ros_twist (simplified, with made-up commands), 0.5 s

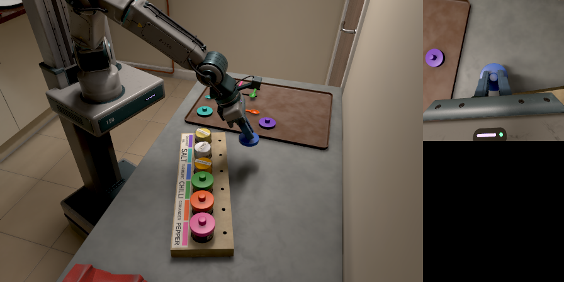R 671 56 112, 39 26 -88, 55 -83 0, 16. Base. Camera 1032 -591 679, -47 61 -63, 80 61 -1

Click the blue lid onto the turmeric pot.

twist: {linear: {x: -0.097, y: -0.232, z: 0.007}, angular: {x: 0.00, y: -0.02, z: 0.13}}
gripper: {position: 0.000}
cmd_vel: {linear: {x: 0.000, y: 0.000}, angular: {z: 0.000}}
